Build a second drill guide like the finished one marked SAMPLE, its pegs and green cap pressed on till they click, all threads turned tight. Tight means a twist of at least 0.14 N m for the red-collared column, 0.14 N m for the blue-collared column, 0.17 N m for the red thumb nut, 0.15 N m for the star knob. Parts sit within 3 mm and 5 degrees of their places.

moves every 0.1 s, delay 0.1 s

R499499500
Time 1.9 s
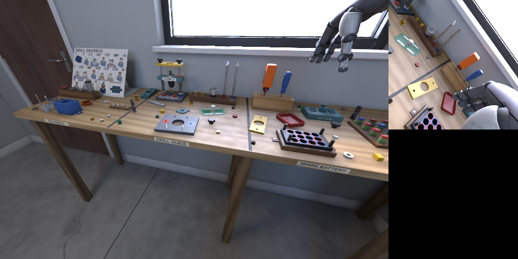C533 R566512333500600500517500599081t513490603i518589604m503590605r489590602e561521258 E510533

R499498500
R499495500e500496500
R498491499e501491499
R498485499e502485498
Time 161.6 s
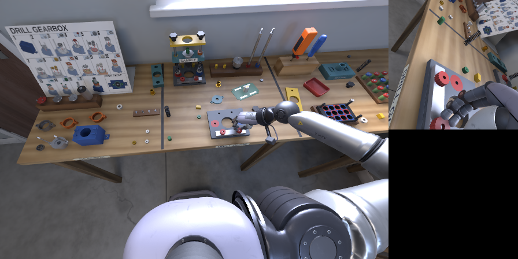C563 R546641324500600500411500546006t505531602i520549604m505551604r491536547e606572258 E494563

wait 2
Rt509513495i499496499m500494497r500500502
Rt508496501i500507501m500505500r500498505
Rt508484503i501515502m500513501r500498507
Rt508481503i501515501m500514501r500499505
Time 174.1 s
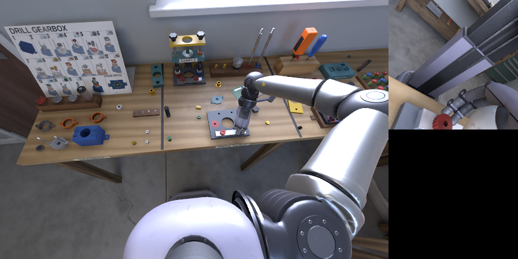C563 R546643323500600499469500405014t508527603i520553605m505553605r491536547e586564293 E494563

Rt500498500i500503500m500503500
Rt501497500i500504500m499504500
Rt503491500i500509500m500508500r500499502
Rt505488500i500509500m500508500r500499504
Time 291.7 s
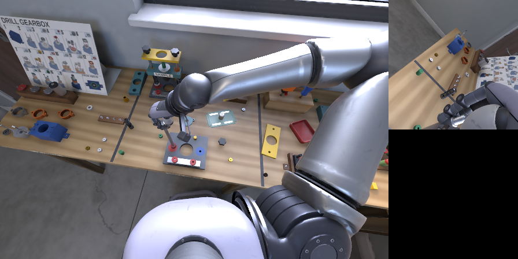C563 R474604308500600500404499527002t513532604i520544605m505548606r492536547e569539299 E494563

Rt500507498i499498499m500495497
Rt500505499i499499500m500495498
Rt500504499m500496498r500500501
R499499499t500503499i500499500m500497499r500499502
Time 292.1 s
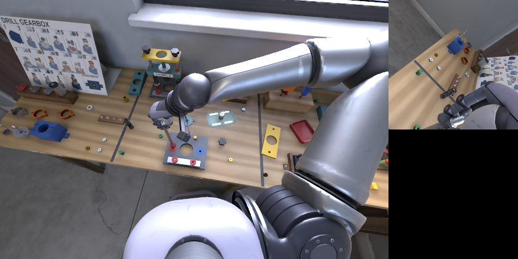C563 R474604308499600500404499527003t512530604i520544606m505548606r492536547e568539299 E494563

R497499497t500503499r500499503
R496498495t500502499i500499499r500499503
R496498495
Rr500500502
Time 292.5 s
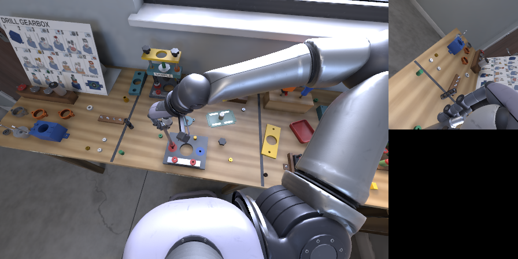C563 R474604307499600500404499527004t512530605i521545606m505548606r492535550e568539299 E494563

Rt500504499
Rt501508498i499498500m500495498
Rt501512496i498495498m499493496r500500499
Rt501513496m499492496r500500498
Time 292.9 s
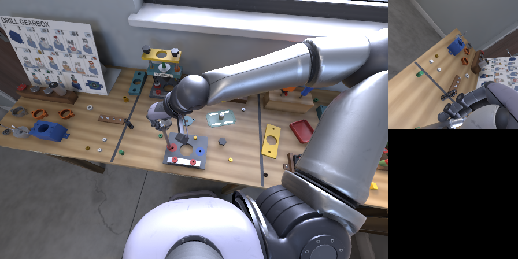C563 R473604306499600500404499527004t512530604i521545606m505548606r492535552e568539299 E494563

Rt501508497i499496498m500495497
R501500499m500495498r500500498
R503501498t501510497i499495499m500493497r500500498
R504502498t501513495i498494498m500492496
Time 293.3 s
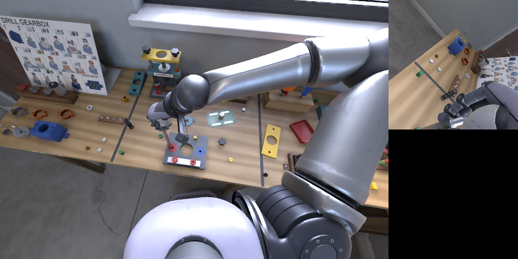C563 R473604306499600500404499527003t513530604i520545605m505548605r492535550e568539299 E494563

R503502499t501516494i498492497m500490495r500501498
R501502499t501514495i498494497m500492496
R499502499t501511496i498495498m499493497
Rt501510497i498497499m499494497
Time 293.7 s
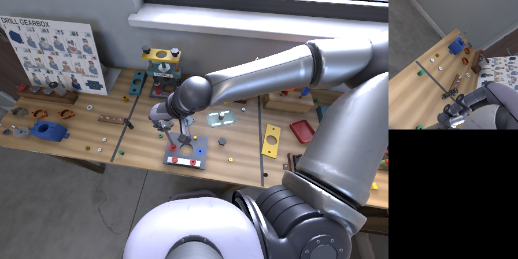C563 R475605306499600501404499527003t513531604i521544605m506548605r492536548e569539298 E494563

Rt501509497
Rt501510497i499495498m500493497
hold
hold
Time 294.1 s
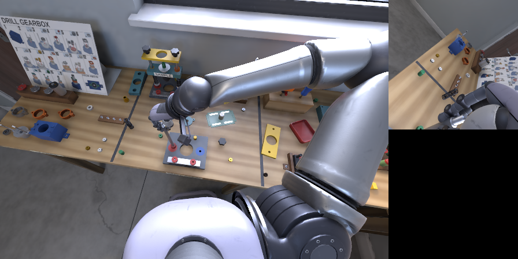C563 R474605306499600501404499527003t513531604i520545606m505548605r492536547e569539299 E494563

R499499500
R499497500
R497496500
R496497499t500509497i499496499m499494497
